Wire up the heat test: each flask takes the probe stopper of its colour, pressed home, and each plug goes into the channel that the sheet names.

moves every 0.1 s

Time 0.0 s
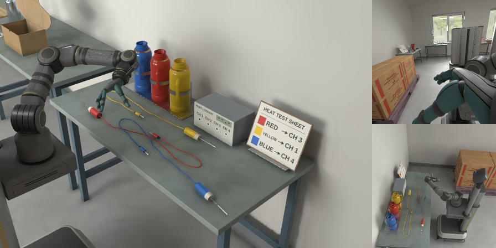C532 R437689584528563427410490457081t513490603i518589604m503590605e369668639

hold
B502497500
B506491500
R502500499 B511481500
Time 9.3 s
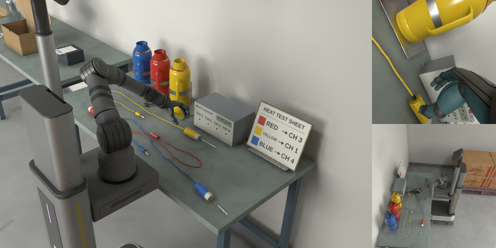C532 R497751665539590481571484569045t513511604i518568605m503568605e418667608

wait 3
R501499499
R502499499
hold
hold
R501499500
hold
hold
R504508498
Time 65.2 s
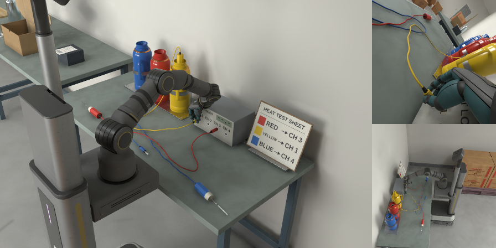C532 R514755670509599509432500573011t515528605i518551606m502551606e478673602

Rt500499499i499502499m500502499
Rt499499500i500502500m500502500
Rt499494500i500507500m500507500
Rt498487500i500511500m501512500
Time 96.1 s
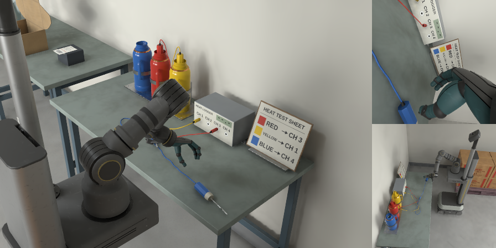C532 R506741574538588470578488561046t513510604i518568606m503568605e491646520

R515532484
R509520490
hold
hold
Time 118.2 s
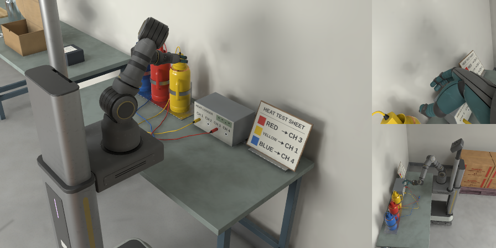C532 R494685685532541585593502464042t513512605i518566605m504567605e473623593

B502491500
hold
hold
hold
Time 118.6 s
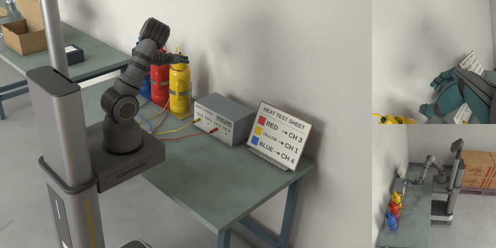C532 R495685684532541585593502464042t513512605i518566605m504567605e475623591

hold
hold
hold
R496500494497498501500t500505500i500495500m499496500
R491501487494495502500m499495500
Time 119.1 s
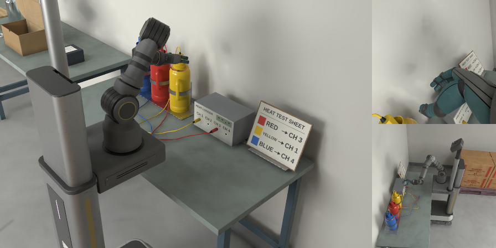C532 R495685684532541585593502464042t513512605i518566605m504567605e475623591

R485503479489492503500t500505500i500495500m500495500
R480507473485489504500t500504500i500495500m500495500
R478512473483488505500t499501500i500499500m500498500
R478518475481487505500t500509498i500493498m500497499
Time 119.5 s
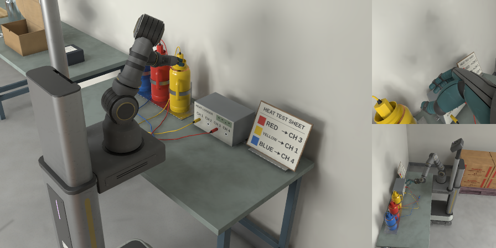C532 R489687677521554582597501474029t513518605i518559605m503560605e470617584

R479523480480486504500t500502500i500499500m500498500
R481527484480486503500t501508498i500494499m500497499
R483530487480486503500t502519494i499487497m500493498
R484532488480486502500t500498501i500502501m500500501e509504502
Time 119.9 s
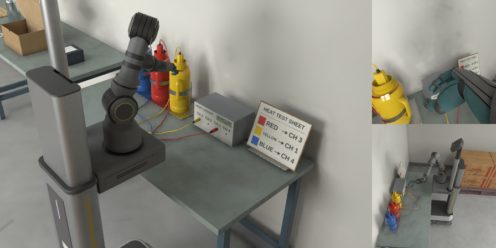C532 R482696671508571570599501488013t514528602i517552604m503556604e467615580

R485535487479486501500m500502501e513507506
R487536486479486500500e515509508
R488538486480486500500t499495501i500503500
R489539485480486499500
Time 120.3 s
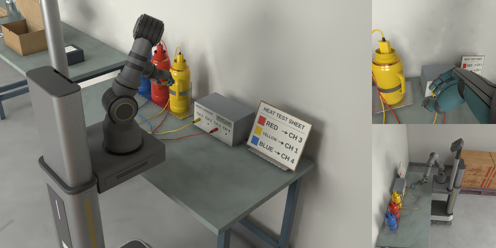C532 R478706667499583555600500501023t513522605i518558606m503558605e471617582

R489541485480486498500
R490542484480486498500
R490543484480486497500
R491543483480486496500
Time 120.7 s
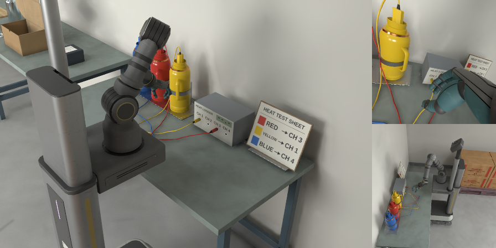C532 R474721661493594533598500518025t513521605i518558605m503558605e476622588

R492543482480486495500
R492544480481486494500
R493545477481486493500e510526527
R494545474481486493500
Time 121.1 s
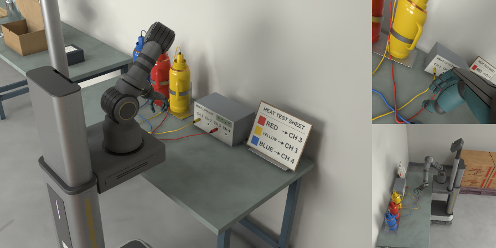C532 R471735654496599512594500533025t513521605i518558605m503558605e479629596

R496544476482486493500
R497542479484487493500
R498538485488491494500
R499532490493494496500
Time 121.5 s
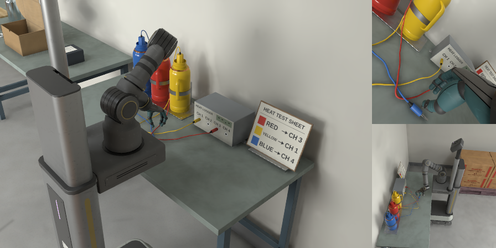C532 R470747647502600495589500545025t513521605i518558605m503558605e481638605

R500521494
R501511497
hold
hold
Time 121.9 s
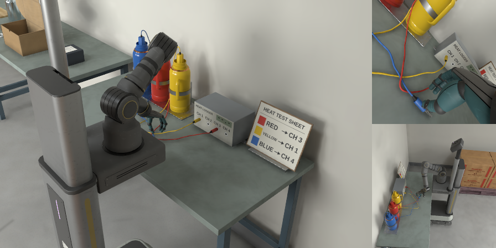C532 R470754645505599491588500548025t513521605i518558605m503558605e481642608

hold
hold
R501505499t500503500i500499500
R501511498500501501500t501511498i500494499m500497500
R501516497t500502500i500498500m500498500
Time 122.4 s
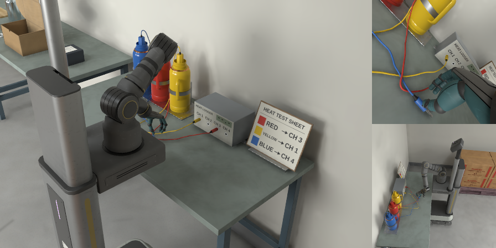C532 R470755645505599491588500548020t513524604i517556605m503557605e481643608

R501518497t500508498i500496499m500498499
R501519496500501500500t500497500i500501500m500499500
R501520497e504519508
R501520497t500495501i500501501
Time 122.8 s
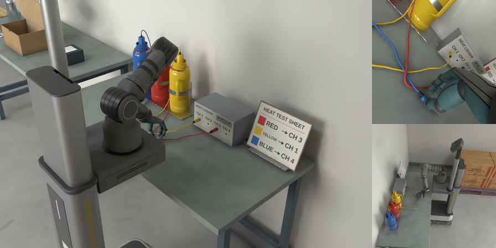C532 R470761644505599491588500547015t513527604i517554605m503555605e481648611

R502519497
R501513498
R501507498
hold
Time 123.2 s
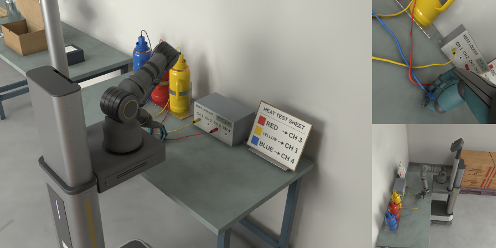C532 R470766644505599491588500547019t513524604i517555605m503555605e482652612

hold
hold
Rt500505500i500495500m500496500
hold
Rt500505500i500494500m500495500
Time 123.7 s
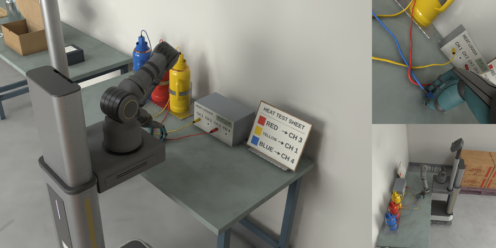C532 R470766644505599491588499547014t513526605i518553606m503552605e482652612

Ri500493499m500495500
Rt500504499i500496499m500499500
Rt501512496i500492497m500498498
Rt502519492i499488495m500496497
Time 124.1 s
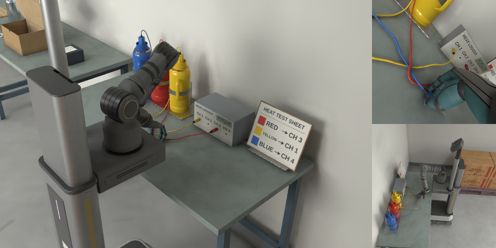C532 R471766644505599491588499547011t513527605i518551606m503551605e482652612

Rt502520492i499486494m500494497
R500497500m501493497
R502487501500499500500
R505479504501495500500
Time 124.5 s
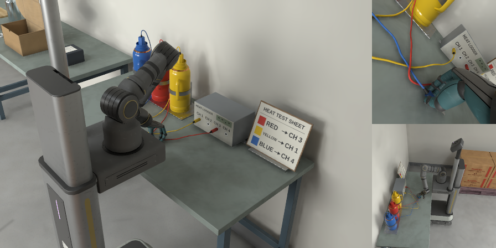C532 R470766644505599491588500547009t513529604i517551605m504551605e482652612

R508475508504490498500m500494498
R513476515507484497500
R519478525509480495500
R525480527509478494500
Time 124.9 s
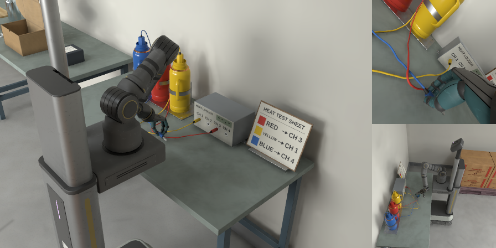C532 R473759647508600496582496556009t513529604i517550605m504551605e482645608

R531482522508477493500e509487482
R535484513508477492500
R539487503507477491500
R541489496506477491500
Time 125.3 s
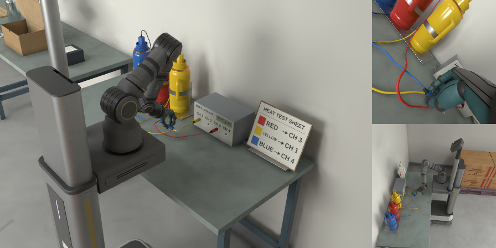C532 R484753654516598509563483576009t513529604i517550605m504551605e485640602

R542492489504477491500
R543493484502476490500
R543495480501476490500
R541496477500476490500
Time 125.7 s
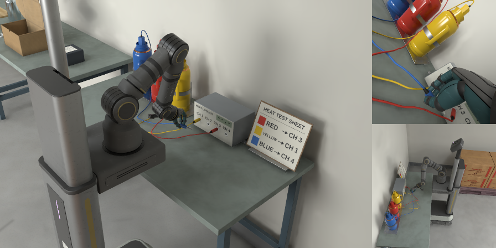C532 R498750651523596518540474588009t513529604i517550605m504551605e491638594

R538498475498476490500
R534499473496476491500
R529499471495476491500
R522500470494476493500
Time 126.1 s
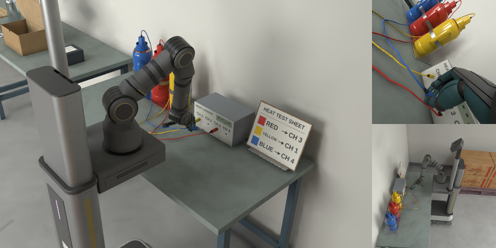C532 R509750643527594521513474596009t513529604i517551605m504551605e495637584

R516501469492476494500
R511502471491476496500
R508503473490476497500
R509503476490476498500
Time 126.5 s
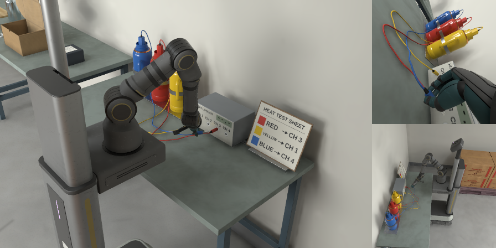C532 R513750634527594520487483598009t513529604i517551605m504551605e497636576

R512504481490476499500
R517504485489476501500
R522505489489476502500
R526506493489476503500
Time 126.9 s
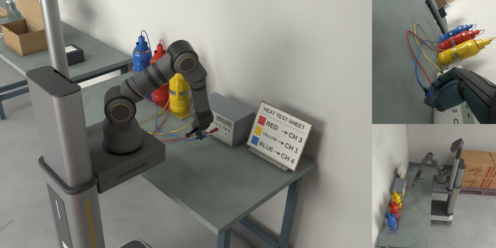C532 R517751629523596517465491593009t513529604i517551605m504551605e498636574

R527507495489476505500
R527508498490477506500
R527508499490478507500
R525508502492481506500
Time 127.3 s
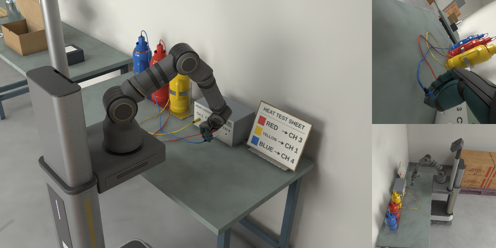C532 R526754628513598512440498580009t513529604i517551605m504551605e499643583

R522508504493485505500
R516506504
hold
hold
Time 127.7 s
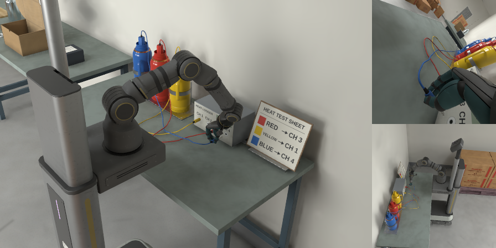C532 R531756629508599507431500572009t513529604i517551605m504551605e501650588

R502500501500499500500
hold
R500500500
hold
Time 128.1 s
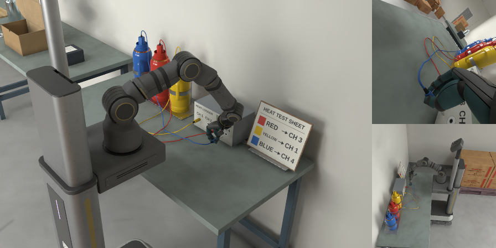C532 R532756629507599507430500571009t513529604i517551605m504551605e501651588

R502499502501500499500
R506499506502500498500
R509499510503500497500
R511499511
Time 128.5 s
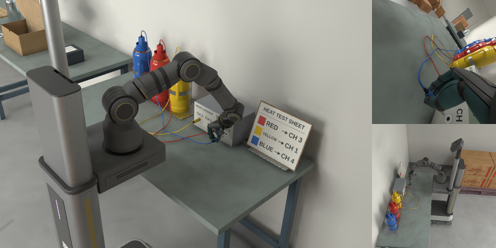C532 R534756631509599509430500571009t513529604i517551605m504551605e502652588

R510499511502500498500
R510499509
R508500507
hold
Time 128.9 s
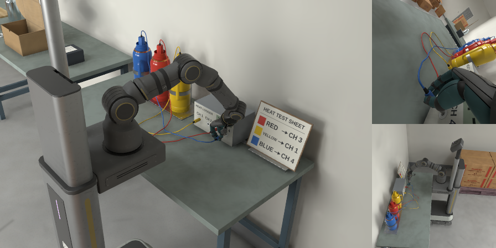C532 R537756634511599510430500571009t513529604i517551605m504550605e502654589

hold
hold
hold
R503499502t501523490i499484494m500492496
R506499505t503535481i499476489m500488494
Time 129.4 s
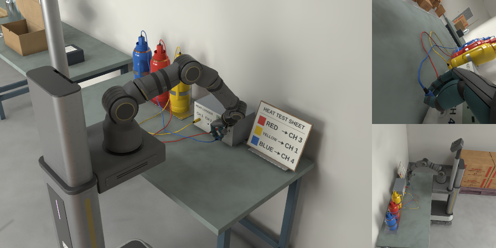C532 R537756635511599510430500571009t513529604i517551605m503550605e502654589

R509499507500498500500t505538477i499473486m501487493
R510499507500497500500t505538476i499472485m501486493
R510500507500496500500
R509500507500496500500
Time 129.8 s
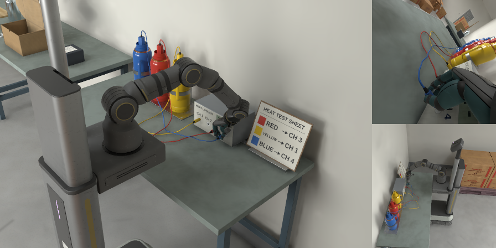C532 R539756636510599510428500569008t515530604i518551606m502550604e503657590

R509500506
R510500505500497499500
R509500505501499499500
R507499505501501499500t501537477
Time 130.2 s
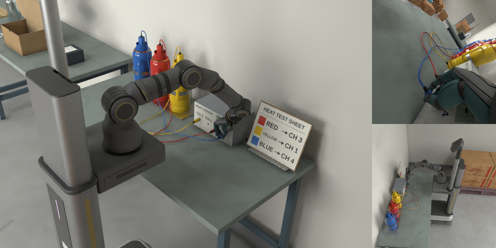C532 R541756637510599511426500567007t516530604i518551606m501550604e503660591

R506500505501503500500
R506500506
R506501505500502500500
R507501505500501499500
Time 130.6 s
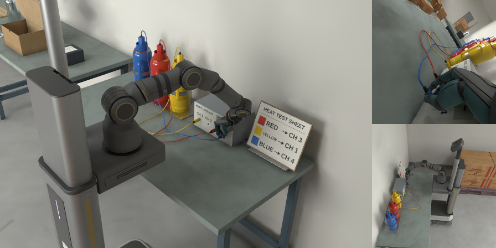C532 R542756638509599510427500568008t515530604i518551606m501550604e503661591

R508500505500500499500
R509500506
Rt504537476m503487494
R507501506
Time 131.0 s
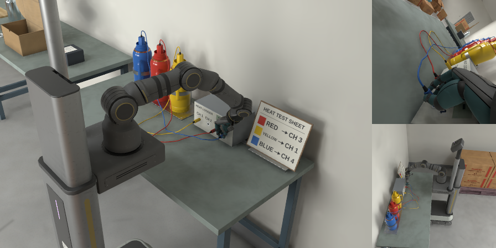C532 R542755638509599510427500568007t517530604i519551606m503550604e503662592

R504501503501503499500
R500501501501504499500
R499501500
hold
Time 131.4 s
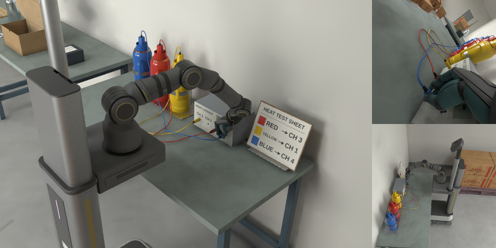C532 R542755638510599511428500570008t517530604i519551606m504550605e503660591

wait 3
Rt502530484i498478489m500489495
Rt500511496i499492497m500496498
Rt500499500i501500500m500501500
Rt500499500i501501500
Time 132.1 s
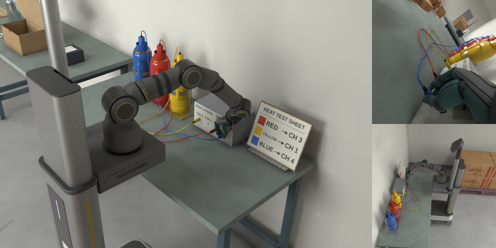C532 R542755638511599511429500570010t517528604i519552606m504551605e503660591

Rt500499500i500502500m500502500
Rt500499500i500502500m500502500
Rt499495500i500505500m500506500
Rt497488500i499509500m500511501
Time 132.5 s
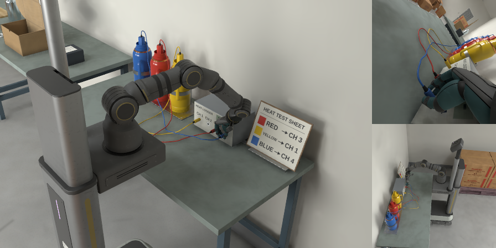C532 R542756639511599511429500570019t516524604i519556606m504556605e503660591

Rt497484500i499513499m500515500
Rt497488500i499511499m500511500
Rm500505500
hold
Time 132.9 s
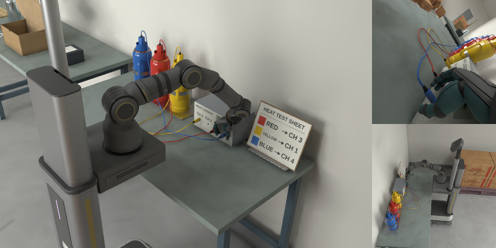C532 R542756639511599511429500570045t513511604i518568605m504568605e503660591

hold
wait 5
R500498500
R497489497
R493478494e496476493
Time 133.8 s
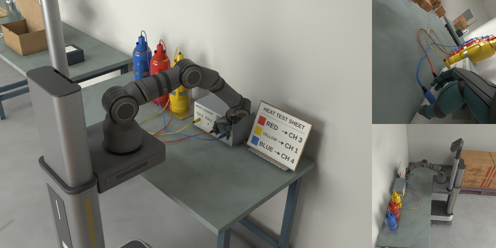C532 R542755639510599511429500570045t513510604i518569605m504568605e503659591

R488467488501500499500
R482460483503500497500
R473457475505500495500
R463459467506500493500
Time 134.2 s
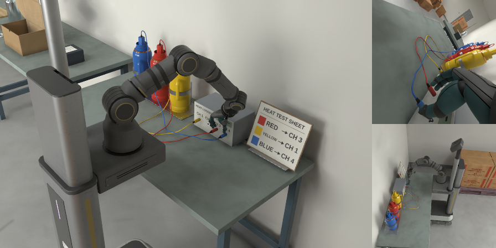C532 R536742633514598514429500571045t513510604i518569605m504568605e499645587

R455464460507500492500
R451469455508500491500
R449475454508500492500
R451479456507500492500
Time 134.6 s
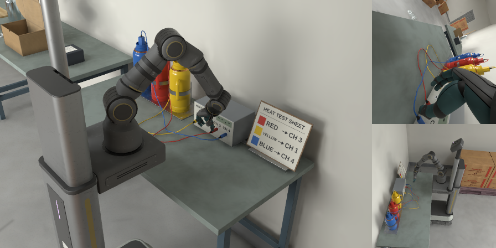C532 R523733621523595521430501571045t513510604i518569605m504568605e488626576

R458485463506499494500
R468489471504499495500
R480494482503499497500
hold
